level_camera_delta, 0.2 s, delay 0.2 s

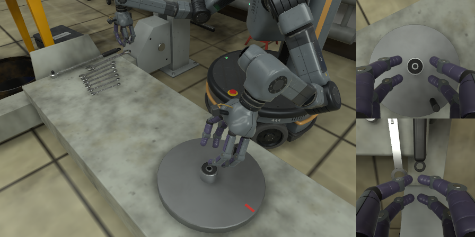R -304 684 1423, -2 100 -3, -70 0 71, 9, tips 22 -14 174, 22 14 174, -22 12 174, -22 -12 174. L 104 579 502, -41 91 -9, -22 0 98, 55, tips 22 37 176, 22 -37 176, -22 -37 176, -22 37 176. Camera 726, 0 67 75, 100 0 0

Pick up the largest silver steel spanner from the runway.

R499515514500500500504t500498501i500502502m500504502r500497502 L500500500500500500501t500500500i500500500m500499501r500500500
